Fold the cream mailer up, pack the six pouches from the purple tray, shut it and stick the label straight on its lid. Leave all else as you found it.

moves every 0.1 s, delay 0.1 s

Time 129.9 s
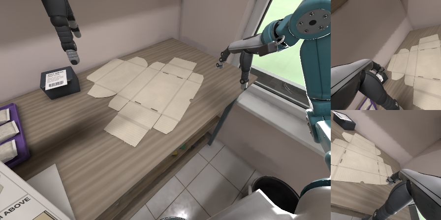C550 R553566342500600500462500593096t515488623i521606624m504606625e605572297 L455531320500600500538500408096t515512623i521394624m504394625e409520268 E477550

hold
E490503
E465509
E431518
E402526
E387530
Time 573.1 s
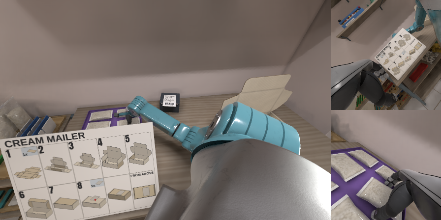C541 R450637385475597494475500597077t515501625i521593625m504593625e530603326 L403566213501599514499514401049t515485624i521421625m504421626e415574137 E438540

R500502500
Rt500502500i500496500m500497500
Rt500504500i500494500m500495500
Rt500504500i500494500
Rt500504500i500494500m500495500
Rt500499500i500499500m500495500
Rm500495500
R500500499m500495500
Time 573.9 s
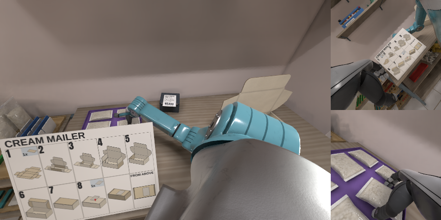C541 R450637385475597494475499597070t515503624i521588625m504589625e530603326 L403566213501599514499514401049t515485624i521421625m504421626e415574137 E438540

R500496499m500499500
R501489500t501515500i500489500m500496500
R503481501t502531497i499480498m500492499
R505477501t502542492i499473496m500486498
R506475501t502536489i499475494m500483497
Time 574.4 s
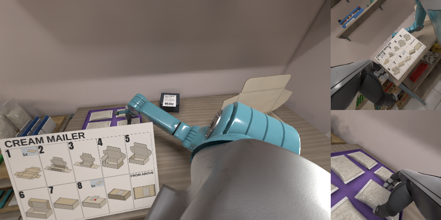C541 R451633385475597494475500597050t516515624i521577625m504583625e530602327 L403566213501599514499514401049t515485624i521421625m504421626e415574137 E438540

R507475501t499491502i501504502m500501501
R504484501t498484506i501507504m500501502
Rt498487506i501505504m500499502
Ri500498501m500496501
Rt500505500i500495500m500496500
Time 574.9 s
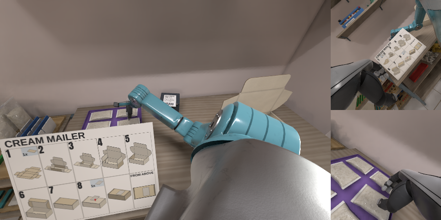C541 R453623386475597494475500597028t515527624i521567625m504574625e532600330 L403566213501599514499514401049t515485624i521421625m504421626e415574137 E438540

R501500500t500505500i500494500m500495500
Ri500494500
R500500500t500503500i500494500m500495500
Rt500503500i500494500m500495500
Rt500503500i500494500m500495500
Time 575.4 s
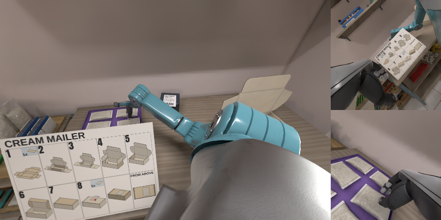C541 R453623386475597494475500597015t515533624i521559626m505567625e532600330 L403566213501599514499514401049t515485624i521421625m504421626e415574137 E438540

Rt500503500i500494499m500495500
Rt500503500m500495500
Rt500504500i500497500m500495500
Rm500495500
Rt499500500i500502500m500499500
